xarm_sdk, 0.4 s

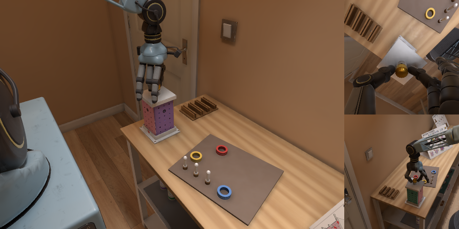R 568 396 1051, 0 0 -100, -81 -59 0, 31, tips 0 -28 175, 30 94 176, 0 26 178, -30 95 176. Base. Camera 158 -308 1474, 46 68 -57, 81 -58 -3
arm.set_servo_cartesian([567.6, 396.0, 1051.2, -179.9, 0.1, -53.7])
arm.set_gripper_position(172)
arm.move_thumb(0.0, -27.9, 175.2)
arm.move_index(30.3, 94.3, 176.3)
arm.move_middle(0.0, 26.3, 177.9)
arm.move_ring(-30.3, 94.7, 176.2)
base.move(0.0, 0.0, 0.0)

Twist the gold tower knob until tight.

arm.set_servo_cartesian([566.8, 395.9, 1050.9, -179.9, 0.1, -53.5])
arm.set_gripper_position(215)
arm.move_thumb(0.0, -32.0, 175.0)
arm.move_index(30.3, 113.7, 165.7)
arm.move_middle(0.0, 30.3, 177.9)
arm.move_ring(-30.3, 112.1, 167.0)
